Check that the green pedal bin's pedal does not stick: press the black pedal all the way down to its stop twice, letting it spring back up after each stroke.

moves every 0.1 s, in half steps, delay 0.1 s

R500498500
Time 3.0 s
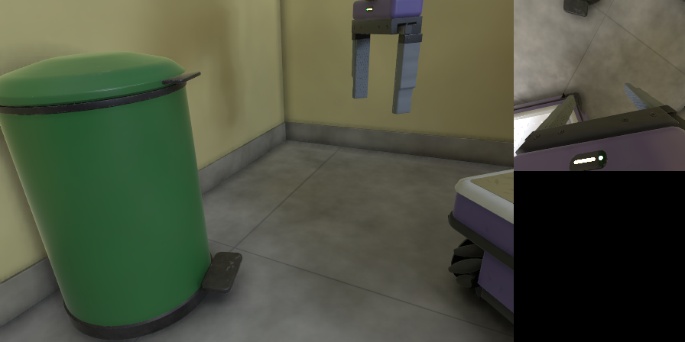C523 R545536390500600500477500597110e553471305

R500504500
R500518500e500518500
R500534500e500536500
R500542500e501544499
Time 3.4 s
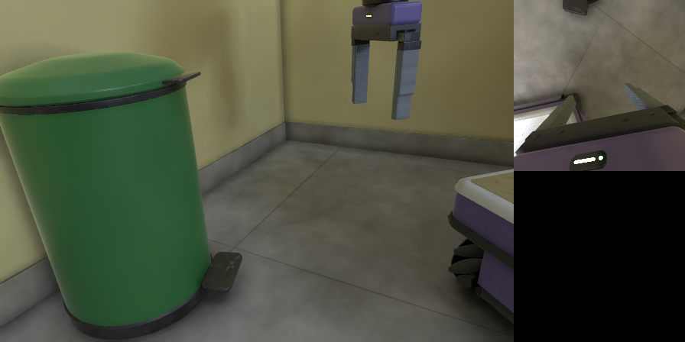C523 R545540390500600500477500597110e553473305

R500542500e503542500
R501538501e500540500
R501526501e497538500
R500510500
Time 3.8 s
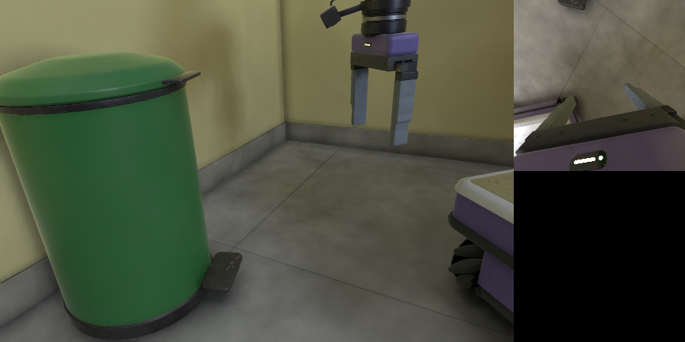C523 R545549390500600500477500597110e554482305

hold
hold
hold
hold
R483504489500506506460
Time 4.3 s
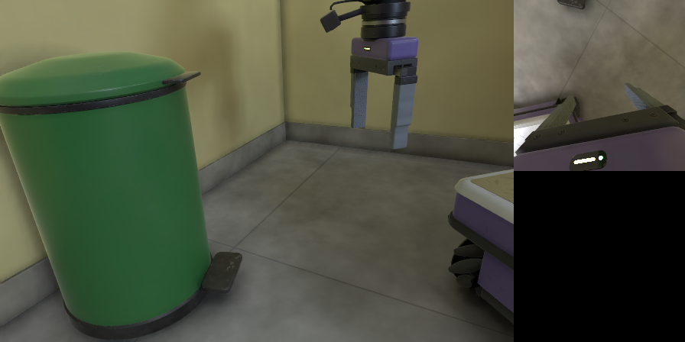C523 R545550390500600500477500597110e553485305

R462512479500514511460
R442518471502520515460
R428522466504524520460e467480453
R423526462504526520460e464476451
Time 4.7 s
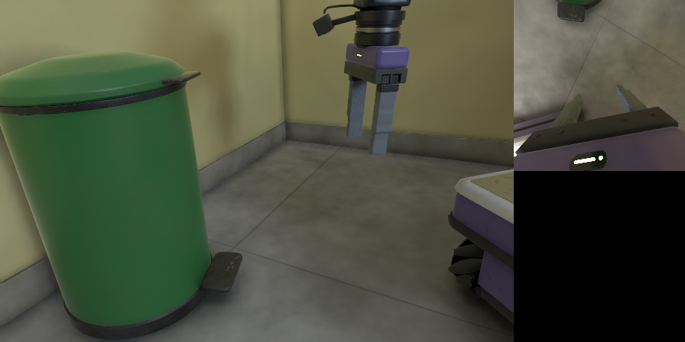C523 R537553386493600501487498599070e551483301

R423528462502526521460e467476453
R423528465502526521466e471476457
R424528468502526521500e474476460
R424530468502526521500e477476463
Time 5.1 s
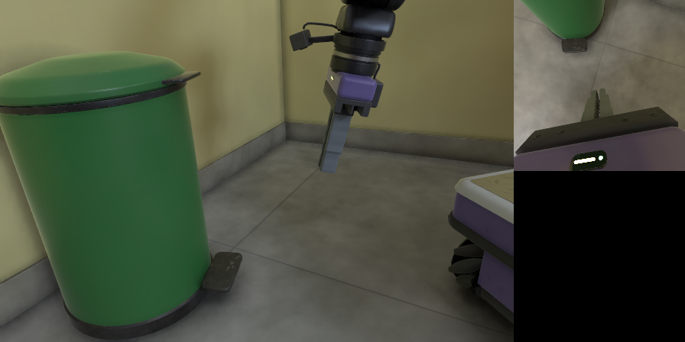C523 R520559378477597507508495600000e543478290

R427534471504526520500e479476467
R428536472504526520500e482480472
R428538475504526522500e486484479
R430542479504526522500e490488488
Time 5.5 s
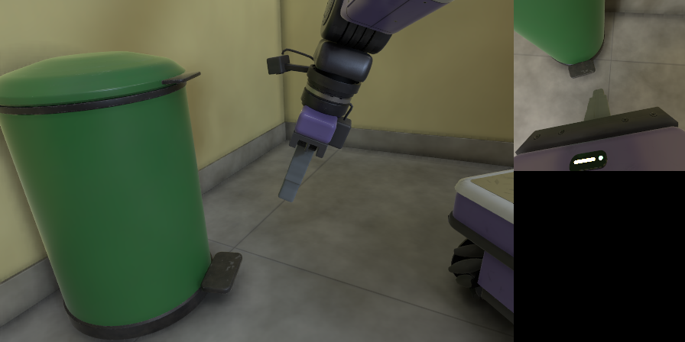C523 R503567372464592514528496596000e538473283

R433544482504524520500
R443544488502518515500
R454542494502512510500
R469536499
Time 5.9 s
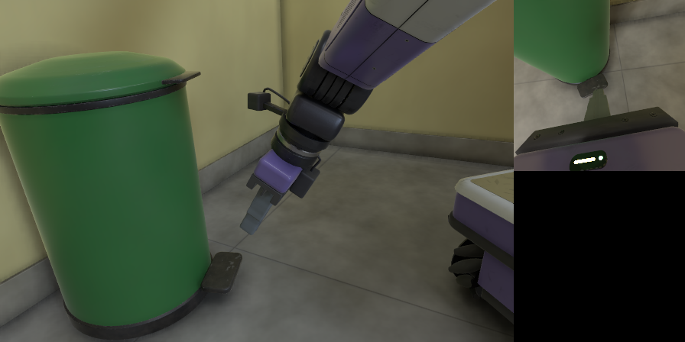C523 R488577368455586524545499589000e537472283

R477526501
R490512502
hold
hold
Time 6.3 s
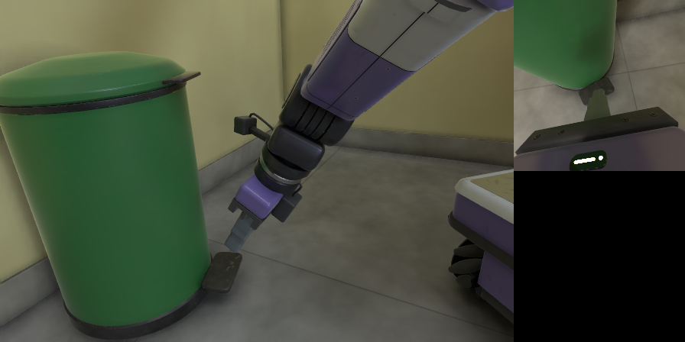C523 R483584367454585525547500588000e537473287

R500498500
R497500500
R485510502
R472524504
R475530504e495504538
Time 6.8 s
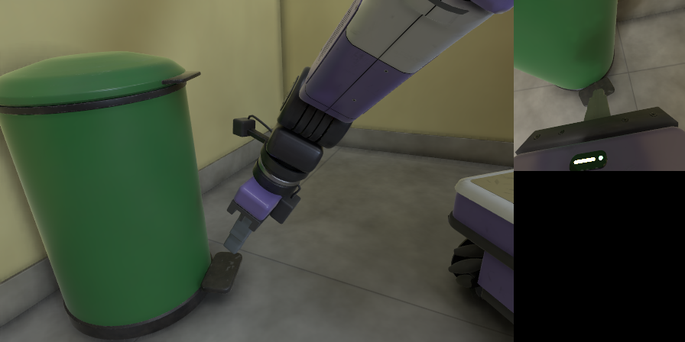C523 R481585368454585525547500588000e537473289

R485530502e499506537
R493526502e506508529
R499522501e508508524
R500522500e509508522
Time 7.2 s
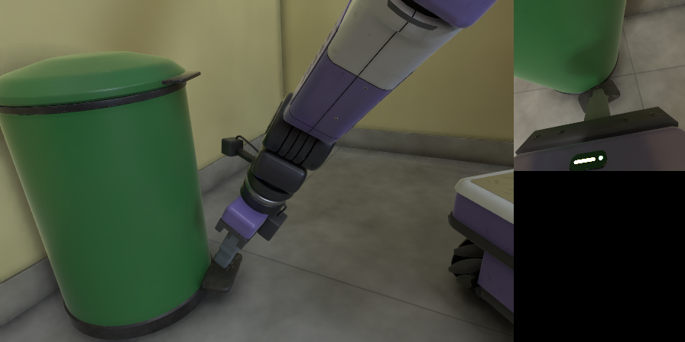C523 R477592368454585525547500588000e537474297

R500524500e510510525
R500530500e511510532
R500530500e511510532
R501526499e510508531
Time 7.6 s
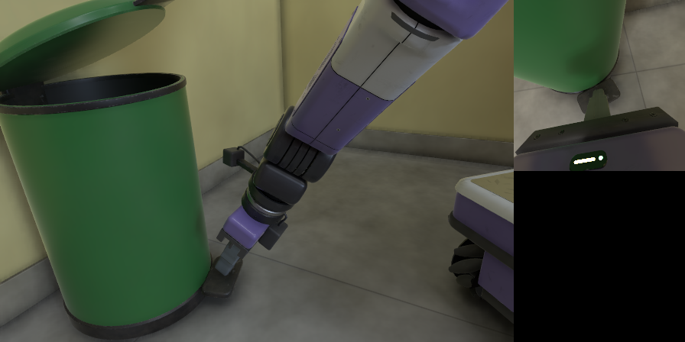C523 R477596368454585525547500588000e539476301

R501522499e507506525
R501516499
R501512499
R501512499
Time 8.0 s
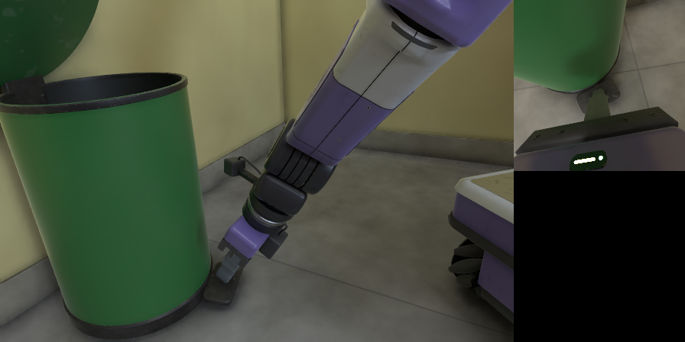C523 R477599368453585525547500588000e540477304

hold
R501514499
R501516499
R501516499
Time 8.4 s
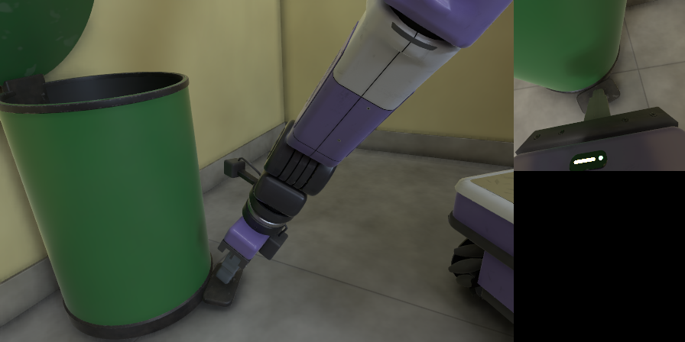C523 R477600368453585525547499588000e540477305

R501514499
R501512499
hold
hold
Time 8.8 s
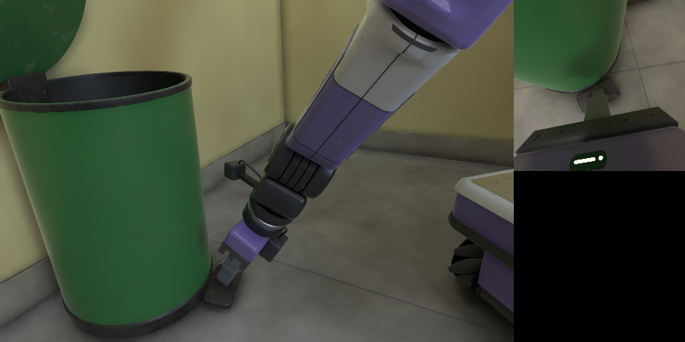C523 R477601368453585525547500588000e540477306

R501490499
R501470499
R500456500
R500452500
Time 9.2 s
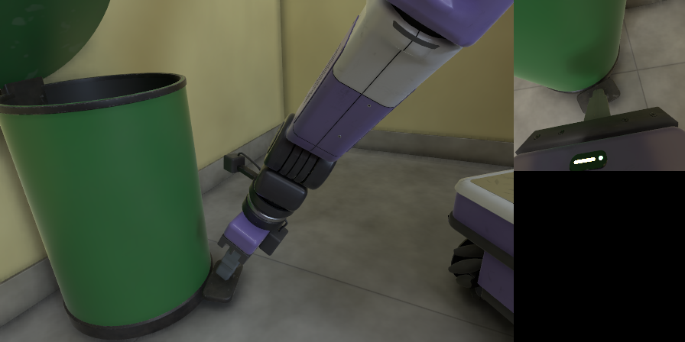C523 R478596368454585525547500588000e539477302

R500470500
R500490500
hold
hold
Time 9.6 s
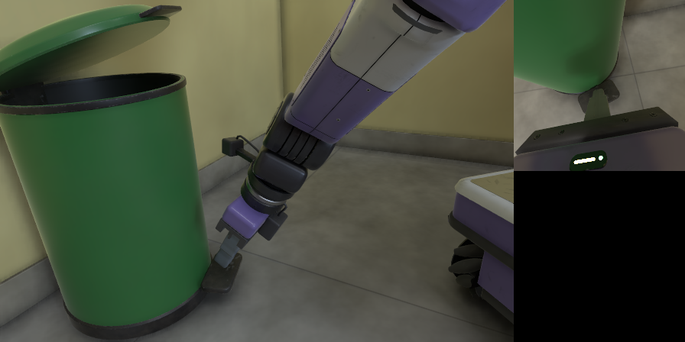C523 R478591368454585525547500588000e537475296

hold
hold
R500496500
hold
hold
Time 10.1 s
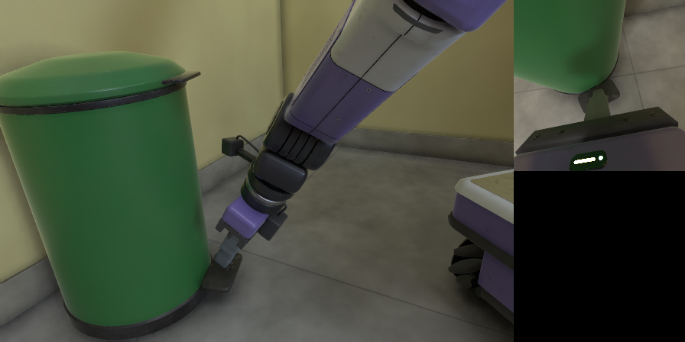C523 R478591368454585525547500588000e537475296

R500498500
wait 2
R500508500
R500518500e504504520
R500522500e505506524
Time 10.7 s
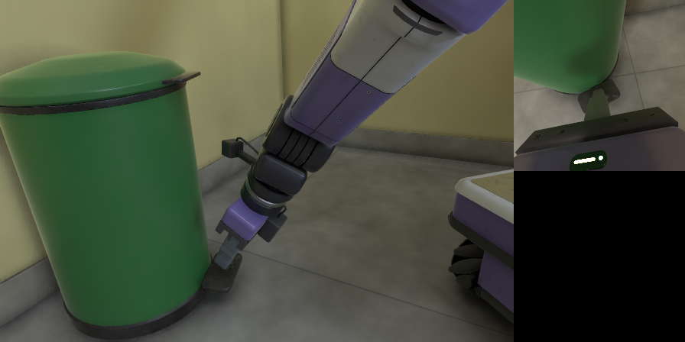C523 R478593368454585525547500588000e538475297

R499524499e507508525
R499530499e511510532
R499532499e511510535
R499526499499500501500e510510531
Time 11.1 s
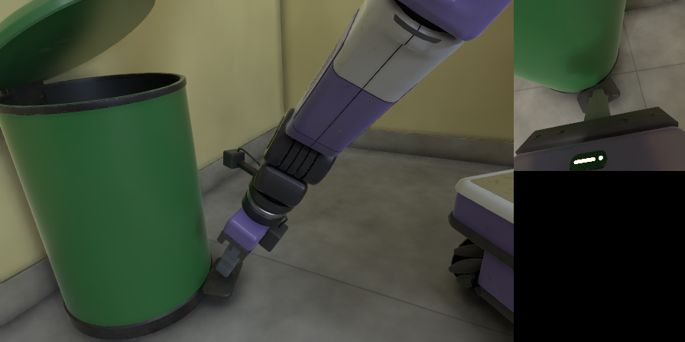C523 R478597368454585525547499588000e539476301

R499520499
R499514499
R499514499
hold
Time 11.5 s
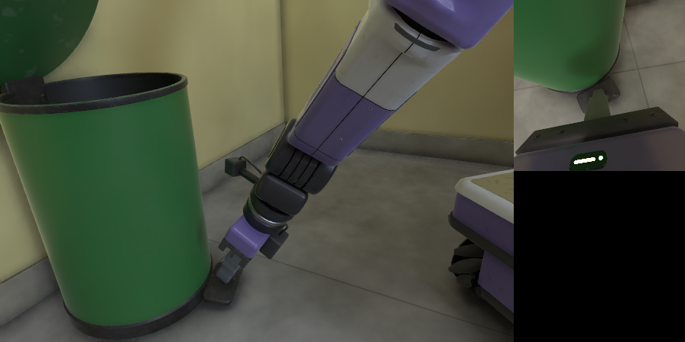C523 R478599368453585525547500588000e540477304

R499512499
R499514499
R499516499
hold
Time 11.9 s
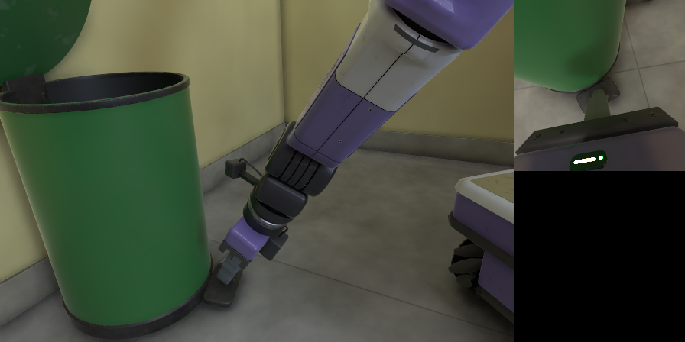C523 R478600368453585525547500588000e540477305

hold
hold
R499492499
R499474499
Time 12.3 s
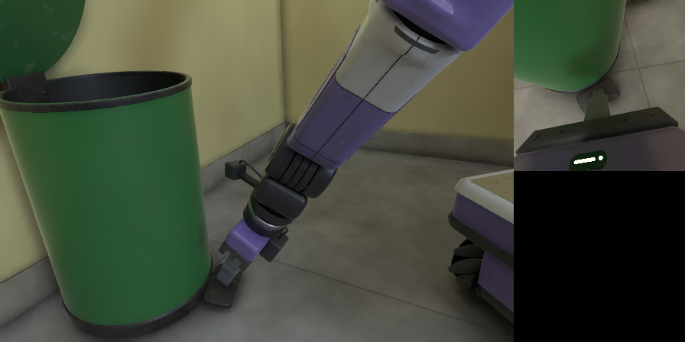C523 R477600368453585525547500588000e541478306

R499456499
R503444500e479480446
R513432498e482476437
R525426496500500500540e490478431
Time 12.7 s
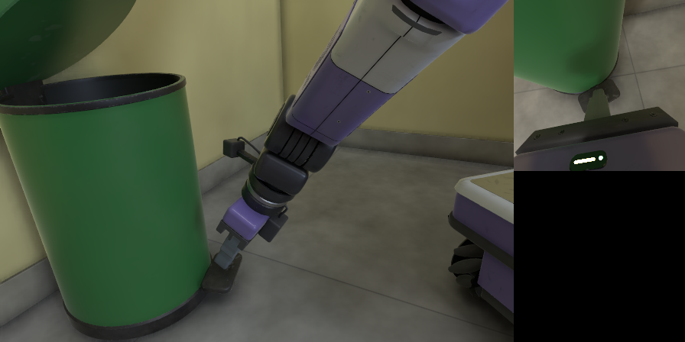C523 R478590368453585525547500588000e537475296

R535418491500500500540e493476428
R541414491500500500540e494474429
R541418491500500500540
R539428493500500500540
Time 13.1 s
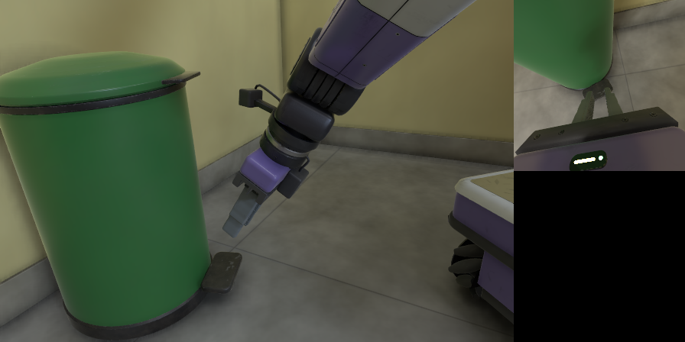C523 R486572366453585525547500588036e536470281

R532442494501500499540
R522456496500500500540
R513478498500500500526
hold
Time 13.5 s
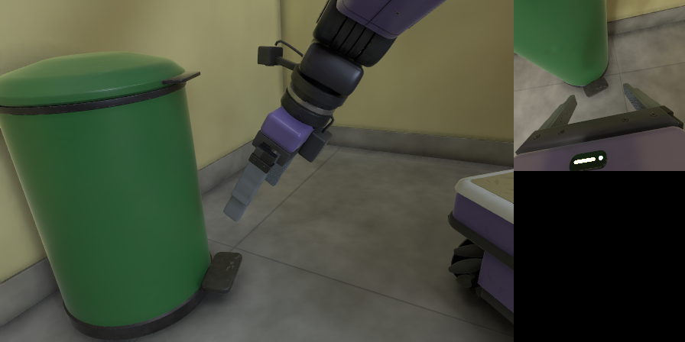C523 R492561365453585525547500588110e536467272

R500498500
hold
hold
hold
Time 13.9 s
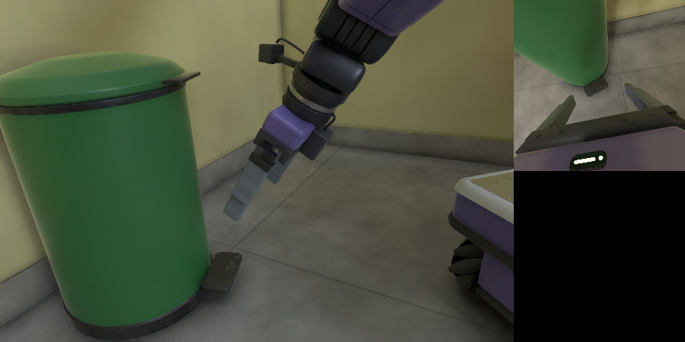C523 R492561365453585525547500588110e536466271

hold
hold
hold
hold
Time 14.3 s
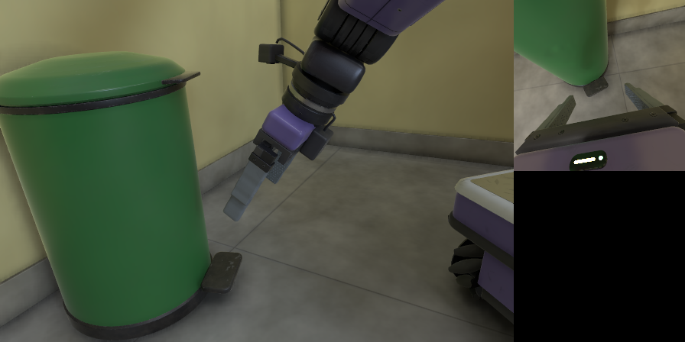C523 R492561365453585525547500588110e536466271

done
